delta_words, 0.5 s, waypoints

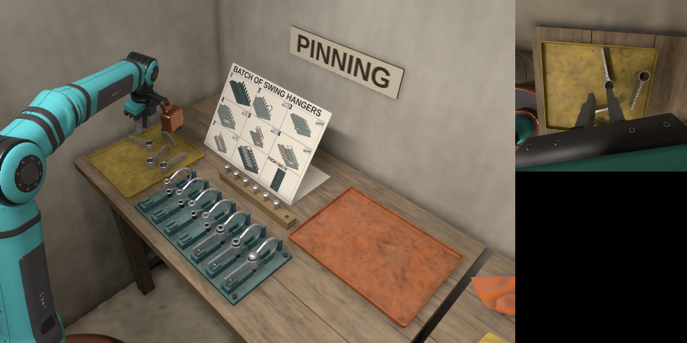R -376 787 1114, -18 98 9, 48 0 88, 20. Base. Camera 900, 0 66 75, 100 0 0

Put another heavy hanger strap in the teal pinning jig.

R left 20 down 46 away 33 tipaway 0 B500500500
